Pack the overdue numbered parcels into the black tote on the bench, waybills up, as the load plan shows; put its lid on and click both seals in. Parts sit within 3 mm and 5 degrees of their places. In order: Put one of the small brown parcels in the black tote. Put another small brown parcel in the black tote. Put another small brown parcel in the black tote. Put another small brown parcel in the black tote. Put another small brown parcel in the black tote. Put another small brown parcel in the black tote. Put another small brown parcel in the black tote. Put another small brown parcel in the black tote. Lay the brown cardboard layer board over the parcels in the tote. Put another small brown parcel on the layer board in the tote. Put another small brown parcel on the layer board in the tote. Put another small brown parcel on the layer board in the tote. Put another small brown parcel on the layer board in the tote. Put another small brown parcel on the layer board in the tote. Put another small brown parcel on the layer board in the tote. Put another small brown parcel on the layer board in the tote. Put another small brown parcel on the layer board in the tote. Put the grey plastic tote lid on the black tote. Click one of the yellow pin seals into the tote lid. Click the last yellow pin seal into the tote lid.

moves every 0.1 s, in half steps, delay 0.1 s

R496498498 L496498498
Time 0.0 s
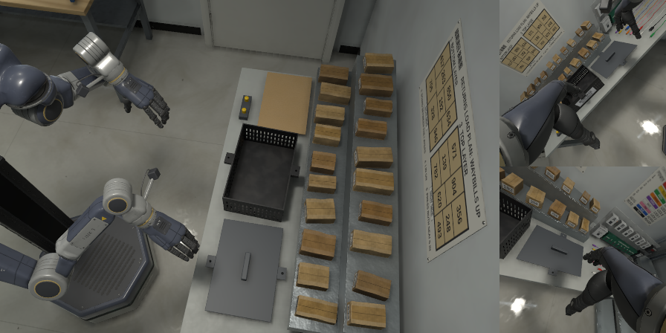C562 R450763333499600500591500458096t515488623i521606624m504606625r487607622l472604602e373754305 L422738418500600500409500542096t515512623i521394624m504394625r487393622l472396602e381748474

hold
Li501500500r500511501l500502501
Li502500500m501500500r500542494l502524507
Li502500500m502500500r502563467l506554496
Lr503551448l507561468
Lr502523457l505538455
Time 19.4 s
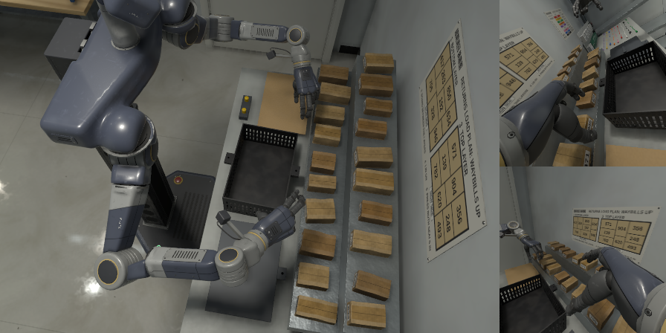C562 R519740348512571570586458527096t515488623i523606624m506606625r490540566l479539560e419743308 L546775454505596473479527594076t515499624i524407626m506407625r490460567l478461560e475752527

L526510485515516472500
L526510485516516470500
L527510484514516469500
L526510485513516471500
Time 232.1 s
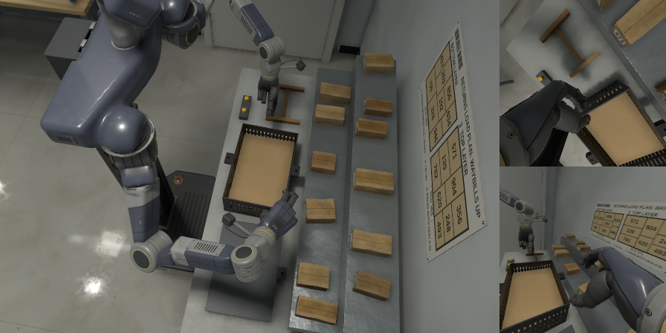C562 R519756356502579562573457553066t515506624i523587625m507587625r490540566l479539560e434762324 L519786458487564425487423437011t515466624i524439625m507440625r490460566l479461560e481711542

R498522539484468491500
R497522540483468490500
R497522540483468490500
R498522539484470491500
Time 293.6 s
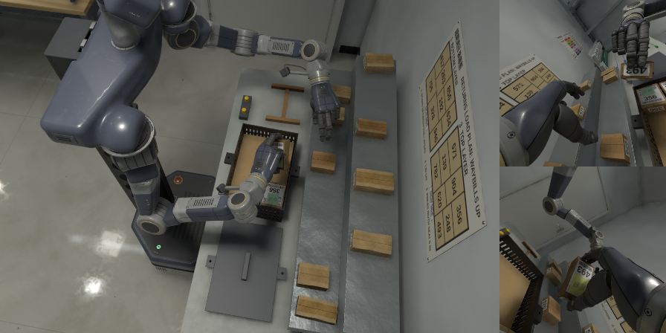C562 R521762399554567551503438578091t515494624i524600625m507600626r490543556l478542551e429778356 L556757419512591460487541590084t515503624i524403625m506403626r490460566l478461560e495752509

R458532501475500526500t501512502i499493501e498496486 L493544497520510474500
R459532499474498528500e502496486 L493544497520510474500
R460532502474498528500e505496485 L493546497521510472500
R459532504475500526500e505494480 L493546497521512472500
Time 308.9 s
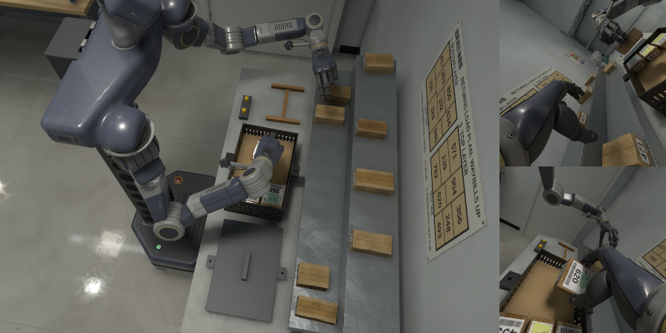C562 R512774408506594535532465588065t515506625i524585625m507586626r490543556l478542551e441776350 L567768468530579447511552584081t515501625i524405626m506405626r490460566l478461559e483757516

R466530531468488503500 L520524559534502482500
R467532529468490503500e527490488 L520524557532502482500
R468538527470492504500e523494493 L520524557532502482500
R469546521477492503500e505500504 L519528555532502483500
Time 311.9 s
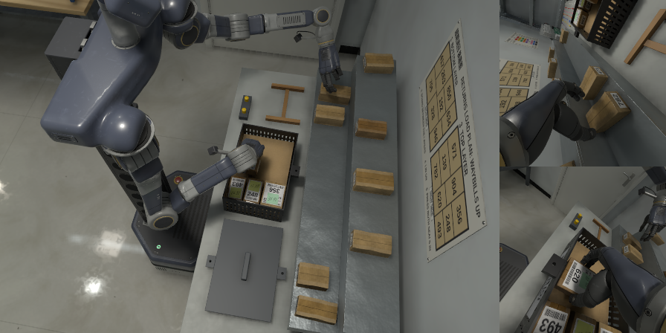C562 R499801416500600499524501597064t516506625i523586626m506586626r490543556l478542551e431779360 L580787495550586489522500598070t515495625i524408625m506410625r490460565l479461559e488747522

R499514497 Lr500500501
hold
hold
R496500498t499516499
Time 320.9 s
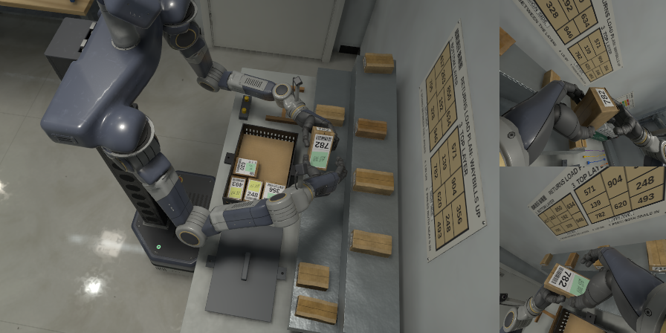C562 R552740383506540591599509490076t515501624i523592626m506593626r490541566l478539559e461767343 L553749400492487401401491510054t514490624i523421625m506421625r490457556l478458551e466776491

R499514537
R498508523
R499504513
hold
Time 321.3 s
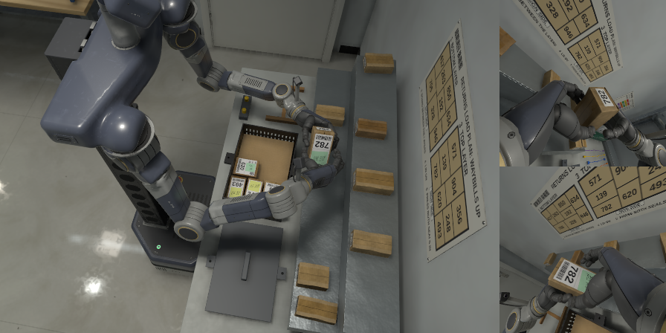C562 R552744391506537593599509490076t515501624i523592626m506593626r490541566l478539559e459769348 L553749400491486401401491510054t515490624i524421625m506421625r490457556l478458551e466776491

hold
hold
Rt500508500i500493500m500492500
Rt500512500i500489500m500488500
Rt500511500i500489500m500488500
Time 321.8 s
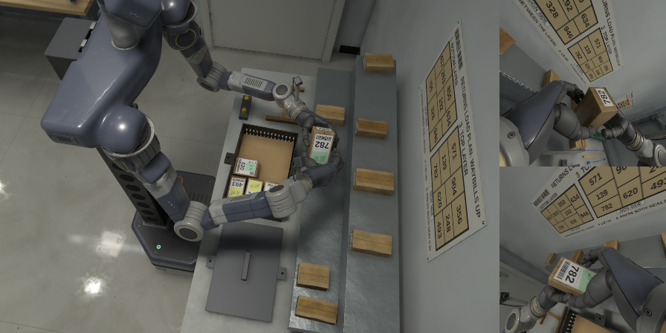C562 R552744391506537593599509490068t515505625i523588626m506588626r490541566l478539559e459770348 L553749400491487401401491510054t515490624i524421625m506421625r490457556l478458551e466776491

Rt500505500i500495500m500498500 Lt500488500
Ri500501500m500500499r500500499
Rt500506500i500499500m500498499r500500497l501500498
Rt501509500i500497500m500495499 Lt502487499m500505500
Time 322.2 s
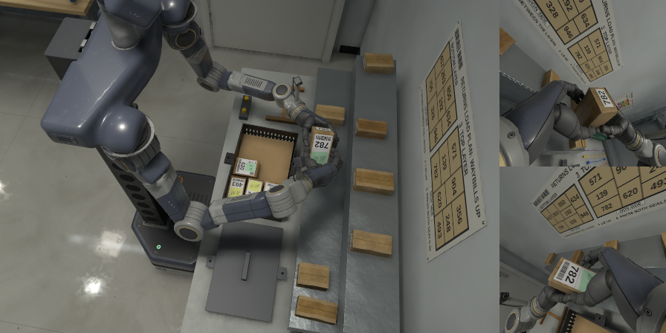C562 R552744391506537593599509490057t515511625i523583626m506583625r490541566l478539559e459770348 L553749400491486401401491510055t514491625i524421625m506421625r490457556l478458551e466776491

Rr500500497l501500497
Rt501510499i500493499m500492499r500500497
Rt501510499r500500497l500500498
Rt501511499r500500497l500500498
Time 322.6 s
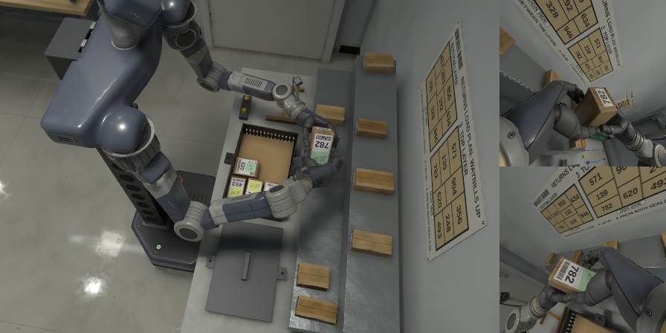C562 R552744391506537593599509490055t515512625i524582625m506582625r490541562l479539556e459770348 L553749400491487401401491510054t514490624i524421625m506420626r490457556l478458551e466776491

Rr500500497l500500498
Rl500501498
Rr500501497l500501498 Lt501494500i500503500m500503499
Lt499500500i500501500m500501500
Rl500501498 Lt500501500i500498500m500498500
Rr499501499 Lt500502500i500497500m500497500
Lt500503500i500496500m500496500
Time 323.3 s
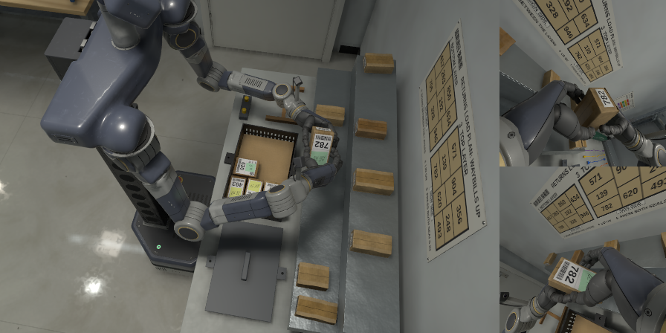C562 R552744391506537593599509490055t515512625i524582625m506582625r490541557l478541552e459770348 L553749400491486401401491510058t514492624i524419625m506419626r490457556l478458551e466776491

Lt501507500i500491500m500490500r500501502l500501501
Lt501512500i500486500m500486500r501503503l501503503
Lt501508500r500502506l501502505
Lr500501504
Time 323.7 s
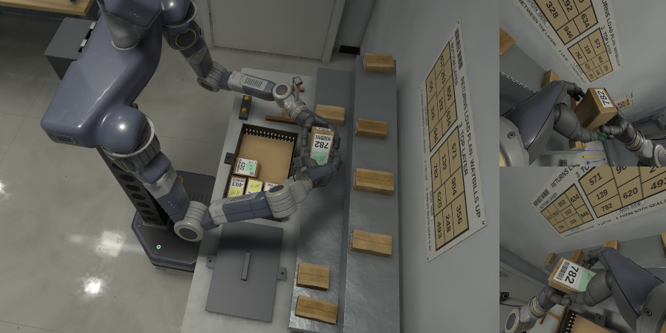C562 R552744391506537593599509490055t515512625i524582625m506582625r490542556l478541551e459770348 L553749400491486401401491510080t515502625i524407625m506407626r490459558l478461553e466776491

Ll500500502
L499504513r500500502l500499503
L499514532
R498496499 L500524553r500500502
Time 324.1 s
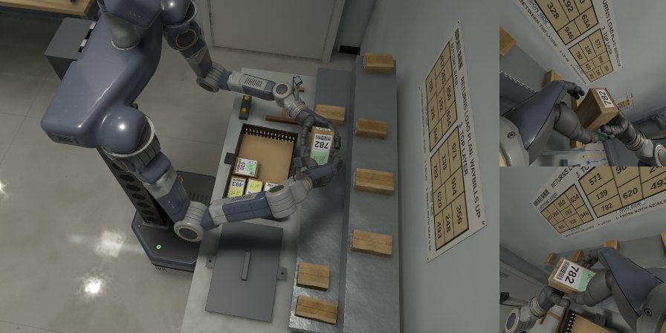C562 R552744391506537593599509490055t515512625i524582625m506582625r490542556l478541551e459770348 L553750402491487401401492510084t515503624i524404625m506404626r490460562l478460557e465776491

L502530569r500500502l500500501
R485504509494500499500 L510528577503496503500r500500502e476502505
R462524531479502502500 L519516574510486507500r500500502l500501501e484500512
R445538550471504502500 L527506571515478511500
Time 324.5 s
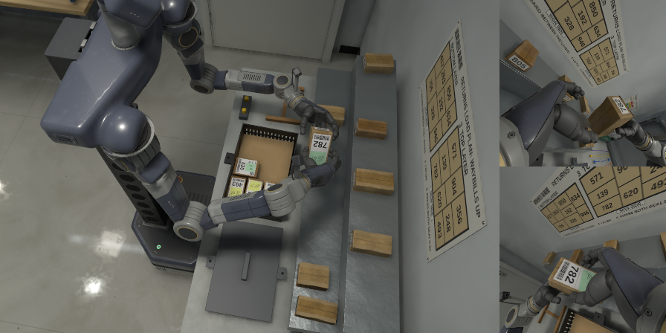C562 R550746392506541591599508490055t515512625i524582625m506582625r490542556l478541551e458770348 L555756417495488401401489507084t515503624i524404625m506404626r490460565l478460558e459778490

R440540556466502502500 L531500569517474512500r500500501
R440542556466502502500 L532498567518472513500l501500501
R442544555466502502500 L533498568518472513500
R442544555465502504500 L534498566518472513500
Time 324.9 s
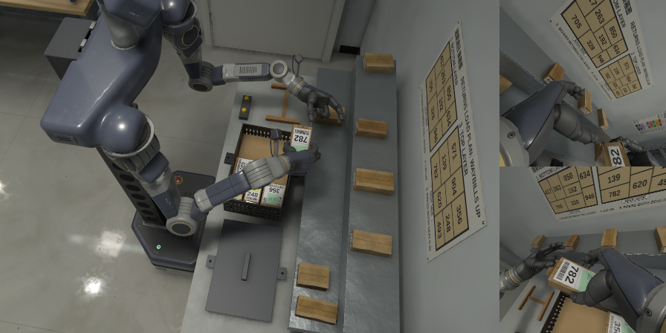C562 R537756404507563578599507485055t515512625i524582625m506582625r490542556l478541551e451774353 L563757432515502401403481485084t515503624i524404625m506404626r490460566l479461560e456778492

R442544557465502504500 L534498566518472513500
R440544556466502502500 L534498566518472513500
R440544556466502502500 L532498565518472513500
R442544555466502502500 L534498566518470513500e527488523
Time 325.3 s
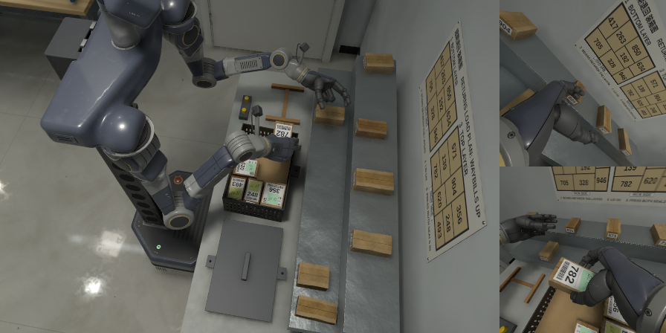C562 R525767416507581559598505482055t515512625i524582625m506582625r490542556l478541551e445777359 L572758447534517408411475462084t515503624i524404625m506404626r490460566l479461560e459777495

R442546555466504502500e507500510 L535498564518470513500e531486525
R445546554466504502500 L533498563518472513500e534484522
R448548551469502501500 L533498563518472513500e537482521
R456554544475500502500 L536498562518472513500
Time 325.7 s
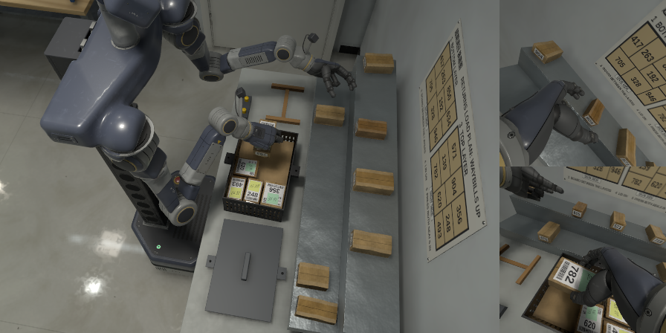C562 R512778427507593536598501479055t515512625i524582625m506582625r490542556l478541551e446778362 L580758462551533420424474441084t515503624i524404625m506404626r490460566l479461560e465774500

R466562537483502503500 L536500562518472513500
R478550525490502502500 L534498561518472513500
R489524510 L534498561518472513500
L536498562518472513500
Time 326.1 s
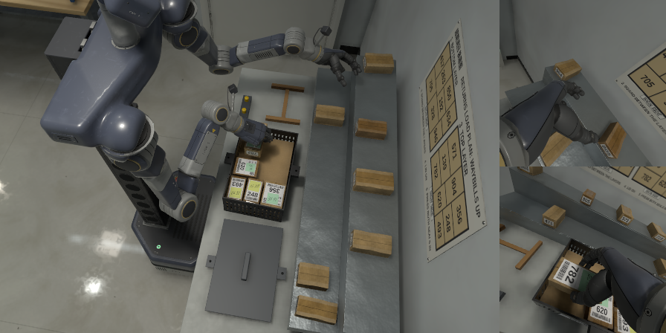C562 R506789434506597525597500478055t516512625i524582625m506582625r490542556l478541551e446778365 L589759477562549438441476423084t515503624i524404625m506404626r490460566l479461560e474769504

L537498560518472513500e547466517
L537498560518470513500e548462515
L536498562518470513500e549462509
L537498560518472513500e550462505
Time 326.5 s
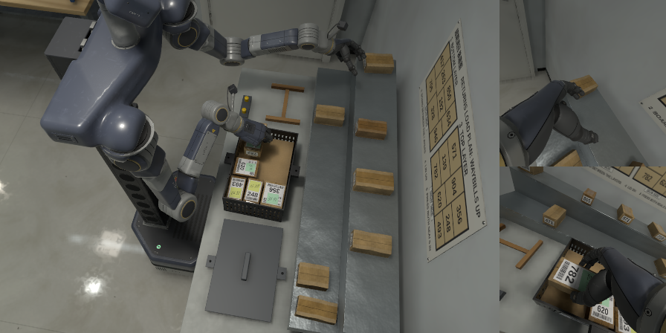C562 R506789434506597525598500478055t516512625i524582625m506582625r490542556l478541551e445778365 L597759492567562460462483409084t515503624i524404625m506404626r490460566l479461560e484762507

L537498560518472513500e549458502
L536500558519472511500e549456498
L537504554517474510500
L538516543513478510500
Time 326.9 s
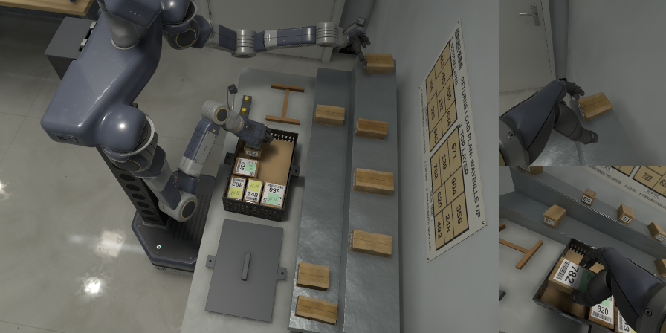C562 R506789434506597525598500478055t516512625i524582625m506582625r490542556l478541551e445778365 L606760506567572483483493402084t515503624i524404625m506404626r490460566l479461560e495753508

L537526530510484507500
L528526517507490503500
L514516508505494502500
L505506502
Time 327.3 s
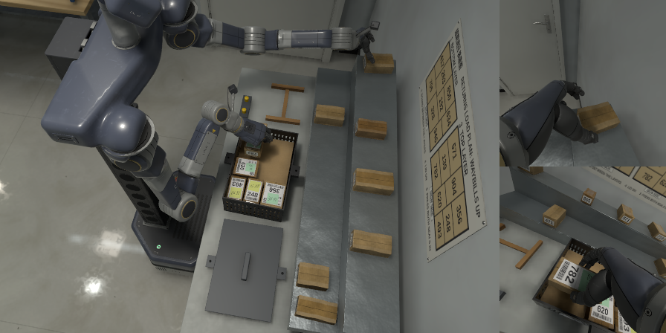C562 R506789434506597525598500478055t516512625i524582625m506582625r490542556l478541551e445778365 L613766513565576495493499400084t515503624i524404625m506404626r490460566l479461560e503746504

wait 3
L496498498
hold
R499498497
R500498496 L495496496
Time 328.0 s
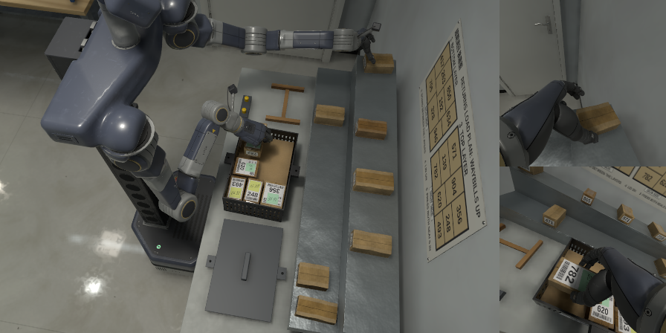C562 R506789434506597525598500478055t516512625i524582625m506582625r490542556l478541551e445778365 L614767514564576496494500400084t515503624i524404625m506404626r490460566l479461560e504746503

hold
hold
hold
R495502502501498498500t501514498i499493500r500501499
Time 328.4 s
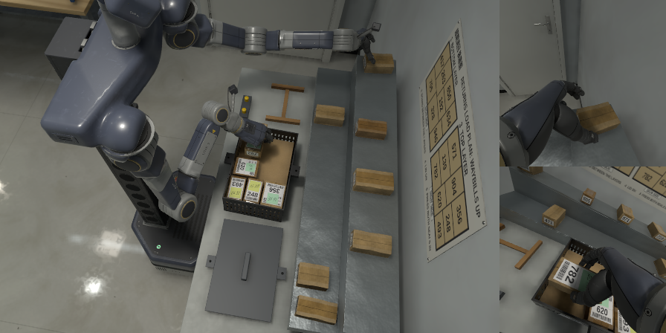C562 R507789433506597525598500478055t516512625i524582625m506582625r490542556l478541551e445778365 L614766513564576496494500400084t515503624i524404625m506404626r490460566l479461560e504746503

R493506506t501515498m500493499
R496516505
R497528503
R496534498i499492499
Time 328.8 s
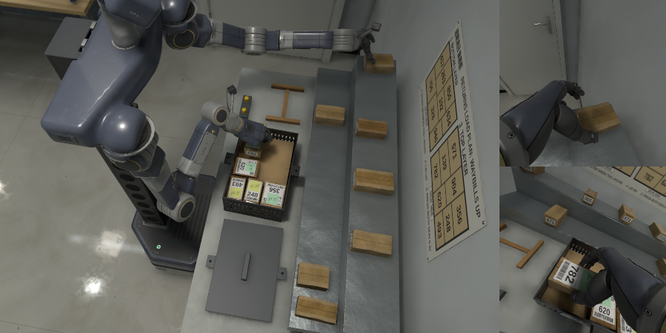C562 R506791435506596526598499479055t516512624i523582626m506582625r490543556l478541551e443779365 L614766513564576496494500400084t515503624i524404625m506404626r490460566l479461560e504746503

R496534498
R496534498
R499532497
R499524497
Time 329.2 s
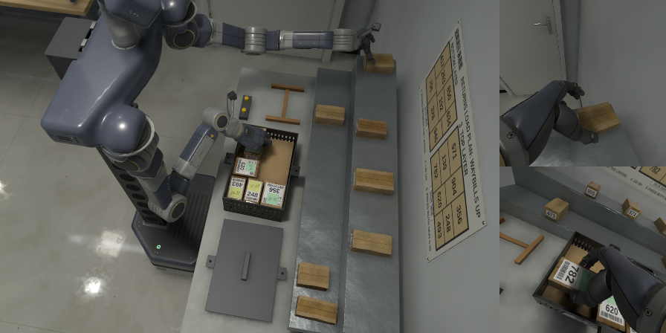C562 R506799435506596526598500479054t516512624i523581625m506582625r490543556l478541551e436780366 L614766513564576496494500400084t515503624i524404625m506404626r490460566l479461560e504746503

R496514498498500499500
R496504498
hold
hold
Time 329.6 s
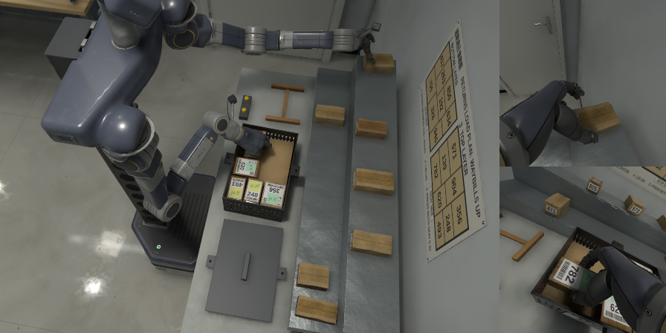C562 R506803435506597525598499479054t516512624i523581625m506582625r490543556l478541551e433780366 L614766513564576496494500400084t515503624i524404625m506404626r490460566l479461560e504746503

Rt500507500i500496500m500496500 L506522496
Rt499500500i500499500m500499500 L516546494
Rt500499500i500502500m500501500 L518550495500502500500
R499500497501500503500t500498500i500503500m500503500 L514540498
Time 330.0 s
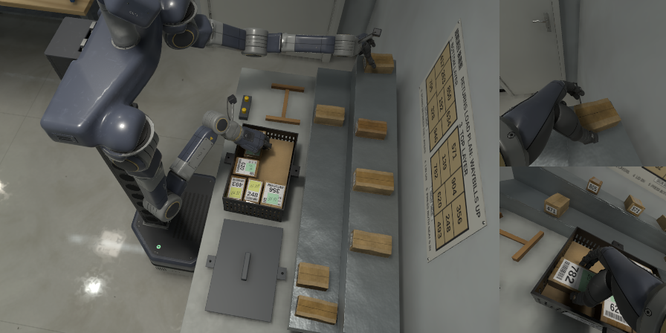C562 R506803435506597525598499479057t515510625i523582625m506582626r490543556l478541551e433780366 L616773513564577496494500400084t515503624i524404625m506404626r490460566l479461560e505746502

R501496498503496512500t500497500i500504500m500504500 L508528497
R503492497505494522500t500496500i500504500m500504500r500499502l500499502 L503516497
R504490495507492527500r500497503l501497503 L501506498
R505490494507492529500r500498506l501498505
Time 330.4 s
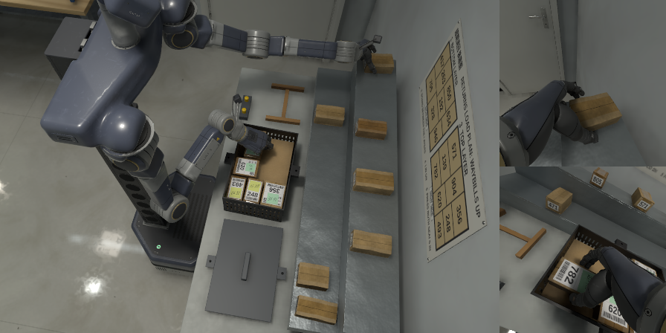C562 R506802434494596528598511482065t515507625i523587625m506587626r490542557l478541552e438779365 L619779513564577496493500400084t515503624i524404625m506404626r490460566l479461560e506746499

R505490494507494529500r500499504
R504490495506494525500
R503492497503494517500r500500502l500500502
Rr500500502
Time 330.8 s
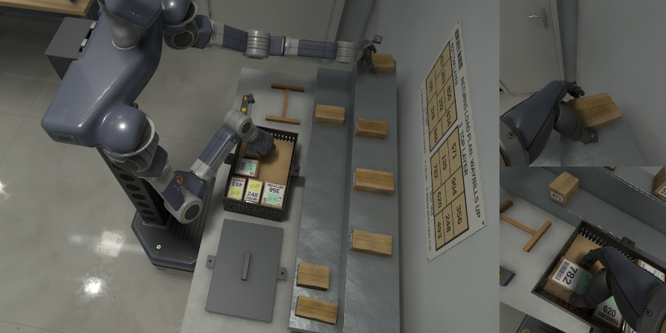C562 R507800434474592531594531488066t515506625i523587625m506587626r490540562l479539556e449777364 L619779513564576495493500400084t515503624i524404625m506404626r490460566l479461560e506745499

R498498499501500503500r500500502l500500502
Rr500500502e507496494
Rr500500502l501500502
Rr500500502
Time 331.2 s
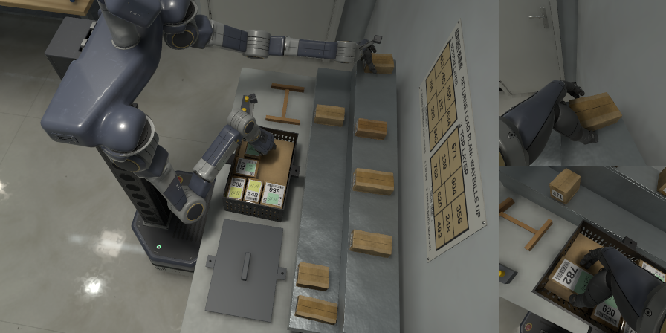C562 R507800434472591531594533488067t515506625i523587625m506587626r490540564l478539559e452776363 L619779513564576495493500400084t515503624i524404625m506404626r490460566l479461560e506745499

R496500498 Lt500496500i500506501m500504500
R488498501 Lt500488500i500514501m500511500
R483498503 L496498498i500513500m500511500
R480498504 Lt500489500i500509500m500511500
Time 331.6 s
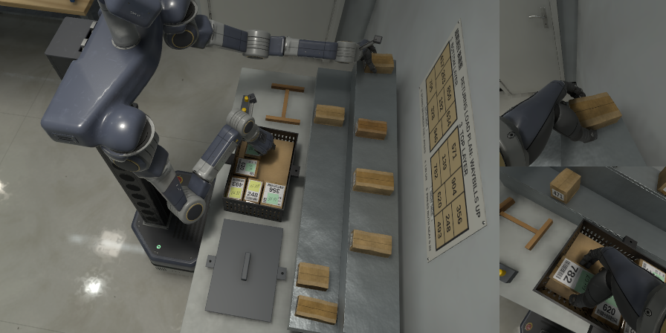C562 R506800434472591531594533488067t515506625i523588625m506587626r490540566l479539560e452776363 L619779513564577495493500400069t515496625i524413626m506411626r490460566l479461560e506745499

R479498504 Lt500499500i500497499m500499499l500500499
R479498504 Lt500492500i499500500m500500499r500500498l500500498
R479498504m500500499 Lt500487500i499503500m500502499r500500497l501500497
R483498503 Li499506500m500505499r500500497
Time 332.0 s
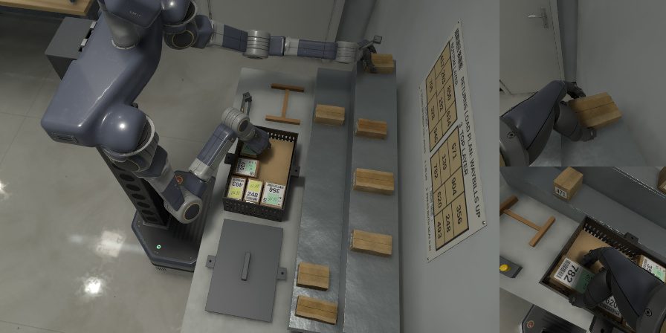C562 R502800435472591531594533488067t515506625i523588625m506588626r490540566l479539560e449777364 L619779513564577495493500400067t515494624i524412625m506412625r490460565l479461559e506746499

R488498501 Lt501486499i500510500m500509499r500500497l501500497
Lr500500497
Lr500500497l500500498
Lr500500497l500500498
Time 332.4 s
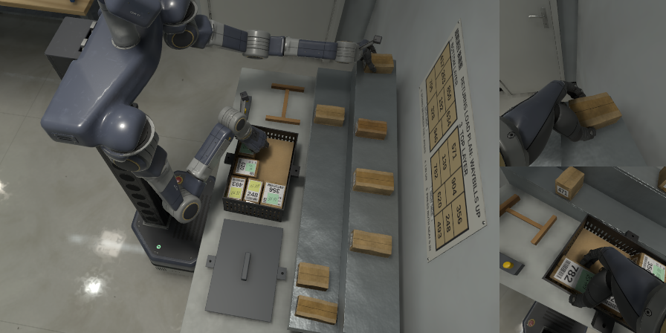C562 R500799436472591531594533488067t515506625i523588625m506588625r490540566l479539560e448777364 L619779513564577495493500400064t515493624i524414625m506414625r490460561l479461555e506746499

hold
Lt501485500r500499497l500499498
hold
R501496498 L496488498
R505492498 L495474498r499499499l500499499
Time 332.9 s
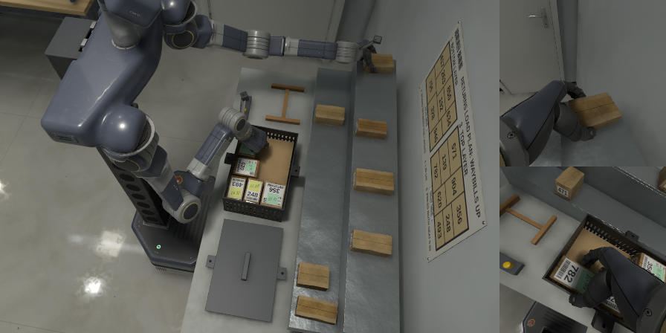C562 R500799436472591531594533488067t515506625i523588625m506588625r490540566l479539560e448777364 L619779513564577495493500400064t515493624i524414626m506414625r490459558l479460553e506746499

R510472491503500499500 L485454493499502497500
R515442481507500499500 L469436486496506494500e481512529
R513442480507502499500 L464444486495506496500r500499499l500499499
R505470489504500500500m500500501 L479472493
